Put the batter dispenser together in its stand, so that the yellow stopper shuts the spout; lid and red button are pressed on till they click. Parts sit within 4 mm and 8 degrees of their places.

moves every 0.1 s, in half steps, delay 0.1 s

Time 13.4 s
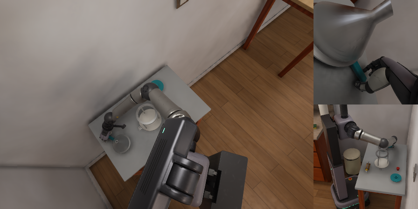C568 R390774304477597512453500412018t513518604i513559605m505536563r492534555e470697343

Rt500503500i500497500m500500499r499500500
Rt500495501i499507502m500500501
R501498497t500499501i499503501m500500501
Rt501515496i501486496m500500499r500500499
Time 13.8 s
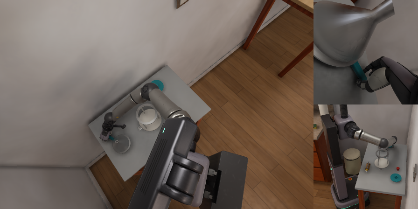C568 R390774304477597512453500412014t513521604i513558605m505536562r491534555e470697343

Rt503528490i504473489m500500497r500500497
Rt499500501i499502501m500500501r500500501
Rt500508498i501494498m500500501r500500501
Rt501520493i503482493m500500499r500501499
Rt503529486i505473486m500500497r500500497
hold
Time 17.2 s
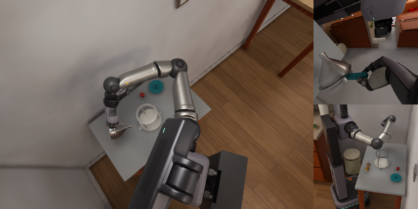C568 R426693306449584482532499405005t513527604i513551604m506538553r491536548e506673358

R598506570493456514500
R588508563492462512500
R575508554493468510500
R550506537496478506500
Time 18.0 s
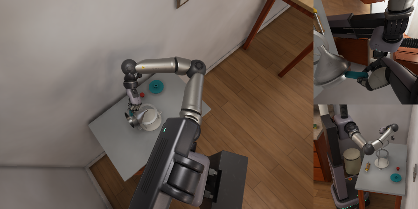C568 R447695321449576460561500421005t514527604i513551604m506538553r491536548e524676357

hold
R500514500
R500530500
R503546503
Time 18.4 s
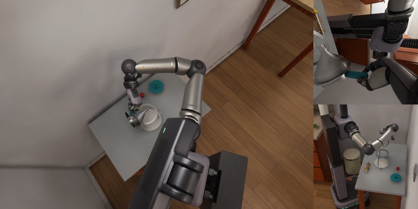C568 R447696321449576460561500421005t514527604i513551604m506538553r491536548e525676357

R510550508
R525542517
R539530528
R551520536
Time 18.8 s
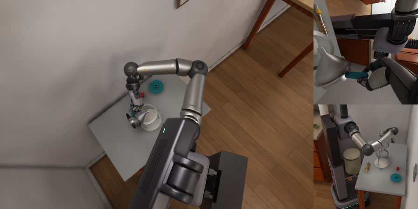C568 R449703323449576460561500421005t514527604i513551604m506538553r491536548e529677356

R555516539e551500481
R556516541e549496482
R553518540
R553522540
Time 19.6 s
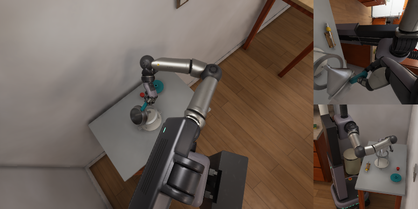C568 R466710336449576460561500421005t513527604i513551604m506538553r491536548e543677350

R544544533
R540550530
R536554525
R530558524
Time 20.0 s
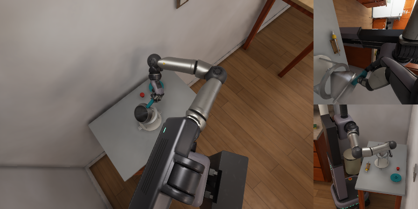C568 R472716341449576460561500421005t513527604i513551604m506538553r491536548e546677348

R527562521
R523562516
R519560513
R513554509
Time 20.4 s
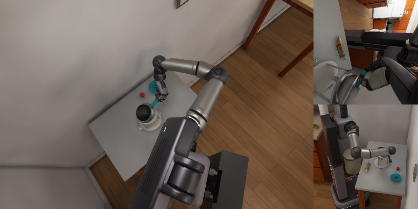C568 R477727345449576460561500421005t513527604i513551604m506538553r491536548e547677347

R509548505
R505544502
R503538503
R503526501
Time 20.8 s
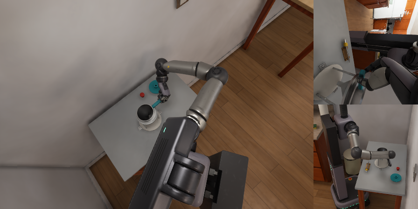C568 R479735346449576460561500421005t513527604i513551604m506538553r491536548e546678348

hold
R500506500502500499500
hold
R499500498
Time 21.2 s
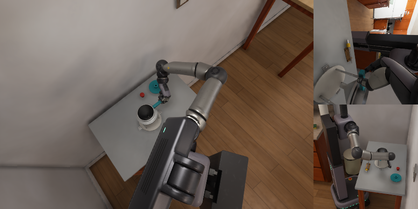C568 R479738346449576460561500421005t513527604i513551604m506537553r491536548e546678348

hold
Rt503522491i504479490
R499496498t501508498i501492498
R500496500t500499500i500501500
Rt500498500i500502500
R503492501t500497500i500503500
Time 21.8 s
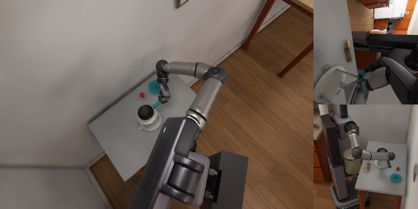C568 R479737347449577461561500421008t513525604i513554605m506537553r491536548e546678348

R506480504t500496500i500504500
R513464509t500492500i500508500m500499504r500499503
R517436512i500506500m500498506r500499504
R519408513m500499507r500499505
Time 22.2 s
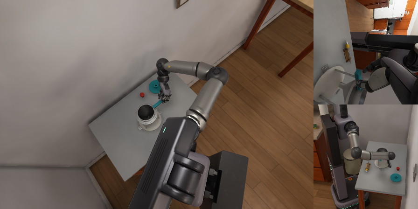C568 R481733348449577461561500421017t513519604i513560605m506536556r491535550e548678346

R515382509m500500505r500499505
R509368505i500501501m500501504
R504362500
R502366499r500500501
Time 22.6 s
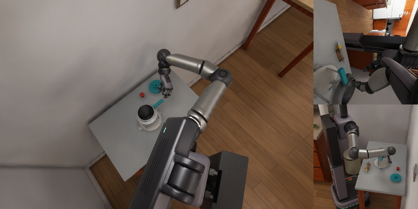C568 R483714349449577461561500421020t513517604i513562605m506537561r491534555e551678345

R499384498
R498408496
R498440496
hold
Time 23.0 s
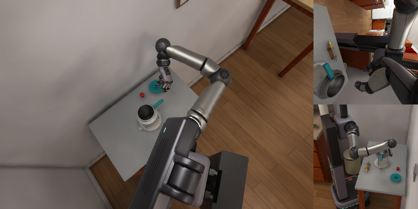C568 R483698349449577461561500421020t513516604i513562606m506537562r491534555e549677345

hold
hold
R497498499
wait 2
B499500499
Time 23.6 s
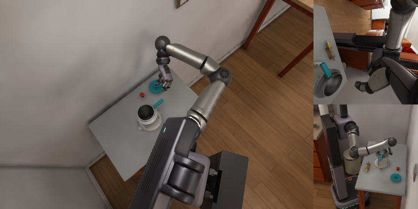C568 R483697349449577461561500421020t513516604i513562606m506537562r491534555e549676345

B493499492
B481498479
B468496464
B456496451
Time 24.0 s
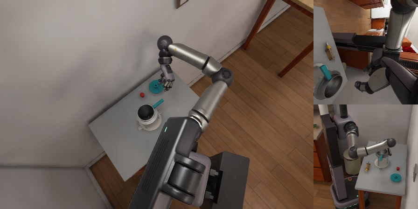C568 R491697350448577463558499419020t513516604i513562606m506537562r491534555e562676342

B447495441
B440495434
B437495430
B438496430
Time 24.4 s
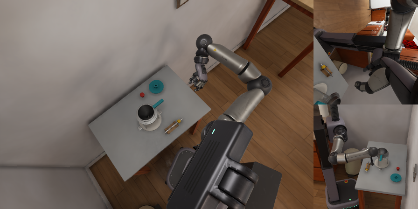C568 R535697346442577473542500409020t513516604i513562606m506537562r491534555e604676324

B442496434
B448496441
B457496451
B469497464
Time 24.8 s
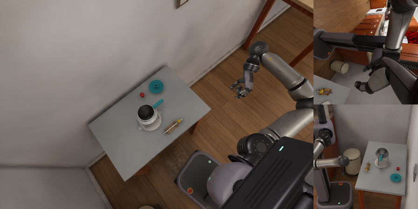C568 R577696333437576485524500403020t513516604i513562606m506537562r491534555e638676301

B482498479
hold
hold
hold
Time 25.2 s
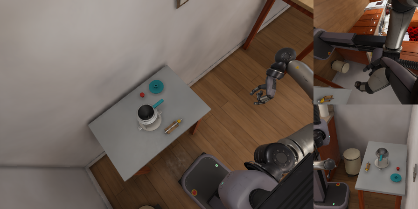C568 R588696328437577488519500402020t513516604i513562606m506537562r491534555e645676296

hold
hold
hold
hold
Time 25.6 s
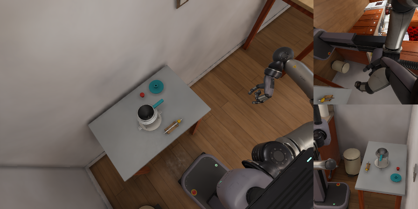C568 R588696329437577488519500402020t513516604i513562606m506537562r491534555e645676296

hold
hold
R494502501500498500500
R488506506503494500500
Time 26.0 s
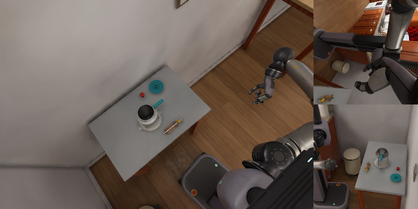C568 R587697329437577488519500402020t513516604i513562606m506537562r491534555e645676296

R477514510506488499500
R463524517510480500500
R451532522512472502500
R440542526516464503500
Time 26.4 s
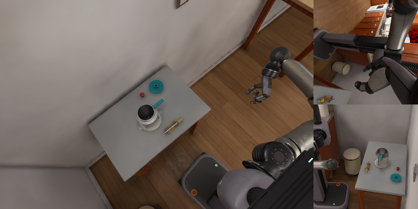C568 R584699330438577486526503404020t513516604i513562606m506537562r491534555e642676300

R429550528517458504500
R416558527520450504500
R405566526522440502500
R396574521523432503500
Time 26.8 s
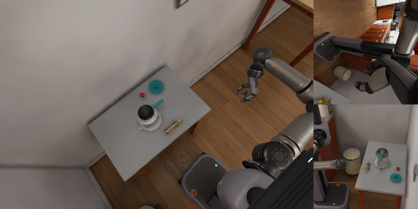C568 R573707335440577478548512413020t513516604i513562606m506537562r491534555e633676311

R388580518525422504500
R382586510526414506500
R379588503526406506500
R377590493525398504500
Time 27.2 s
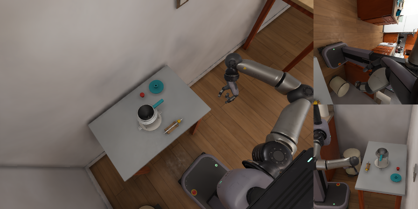C568 R556720337451580465579523443020t513516604i513562606m506537562r491534555e616676324

R375592486523390503500e351498557
R375590479523384500500e344496544
R376588472523378500500e338494529
R380584467520374498500e335500513
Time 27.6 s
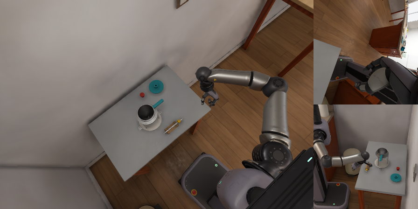C568 R538735335475584452596528499020t513516604i513562606m506537562r491534555e592676332

R382578461518370494500e335500498
R386572457516368490500e338500485
R390564452516370487500
R392556449515372484500
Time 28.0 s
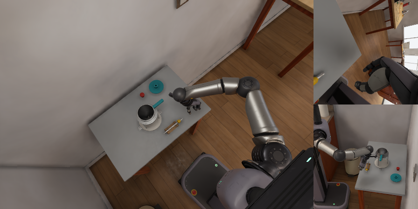C568 R521748330511589455574523564020t513516604i513562606m506537562r491534555e566677331

R396548447515374481500
R399540444515380479500
R403532442516386477500
R410526440516394477500
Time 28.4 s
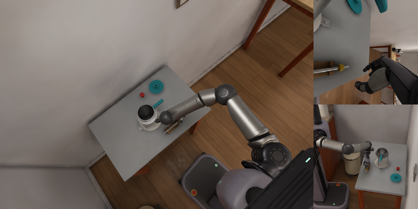C568 R507755324540589478526512596020t513516604i513562606m506537562r491534555e550678325

R416520442519402477500
R424514444518412478500
R433508449516424480500
R442506454517436483500
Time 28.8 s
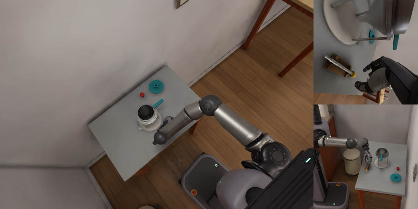C568 R494758316555583512473504596020t513516604i513562606m506537562r491534555e535679314

R453504460514448486500
R465502467512460489500
R476500476506472492500
R487500484504484495500
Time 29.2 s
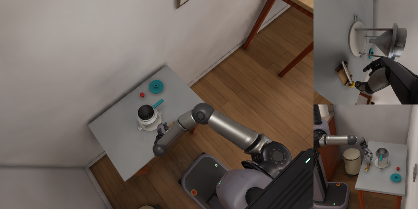C568 R486759310554576536444500583020t513516604i513562606m506537562r491534555e528679306

R493498492
hold
hold
R506514502t500501501i500497500
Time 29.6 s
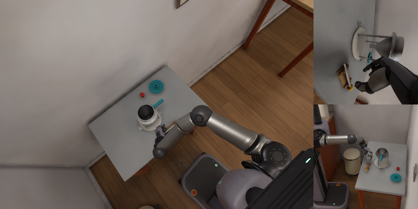C568 R484759309553574541439500579020t513516604i513562606m506537562r491534555e526679305

R511530506t500504501i500495500
R514544508
R514548511502502501500t500502500
R512546507t500508498i501491498m500500499r500500499
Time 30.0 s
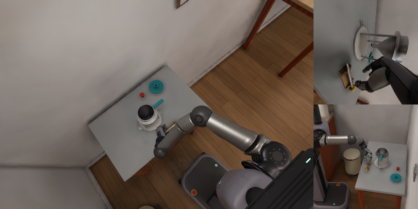C568 R485764310553574541439500579015t513520605i513558606m506537562r491534555e526682304

R511540506t500502500i500499500m500500501r500500501
R509536505
R507532503r500500501
R504522501
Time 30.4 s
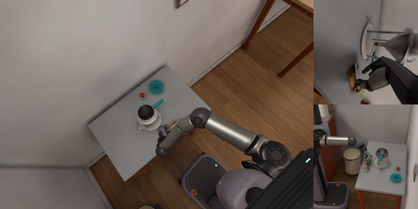C568 R487770311553574541439500579012t513522605i513556606m506537563r491534556e526686304

R503512500
hold
hold
hold
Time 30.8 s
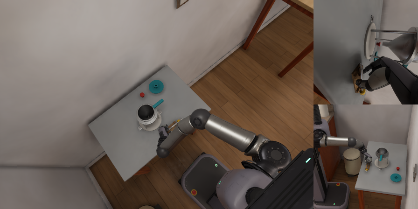C568 R487772311553574541439500579012t513522605i513556606m506537563r491534556e526687303

Rt500506500i500495500
Rt500507500i500494500
Ri500494500
Rt500506500i501493500
Rt500506500i501494500
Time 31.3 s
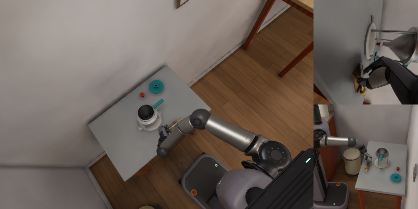C568 R487772311553574541439500579003t513528605i513551606m506537563r491534556e526687303

Rt500506499i501493499
Rt500503498i501495498
Rt500507497i501492497m500500497r500500498
R503498500499500502500
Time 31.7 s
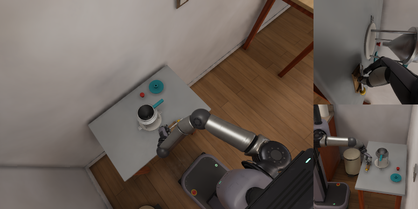C568 R487772311553574541439500579000t513530605i514548606m506537563r491534556e526687303

R503492503492500509500r500500497
R505484504484500520500t501507498m500500497
R511470509471498536500
R518456512463498550500m500500497r500500498
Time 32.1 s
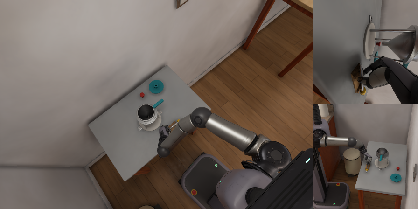C568 R488771312548579537439500579000t513530605i514547606m506537559r491534553e530684308

R525442517455500559500e614434604
R531432519451500564500
R538430526450500565500m500500499r500501498
R543432530449500567500
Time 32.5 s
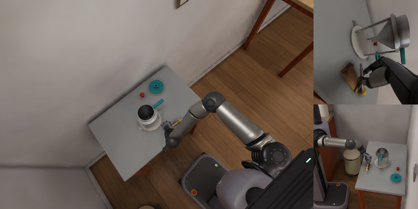C568 R490764314521596516439500579000t513530605i514547606m506537557r491534551e549674324

R550438533449500567500e703486564
R555444537449500567500
R561454542450500565500
R564460544450500565500
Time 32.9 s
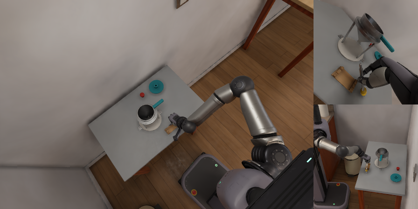C568 R496756318490599492439500579000t513530605i514547606m506537556r491535550e572672332

R568466547449500567500
R566464548450500565500
R550438546458500556500
R525408539466500545500
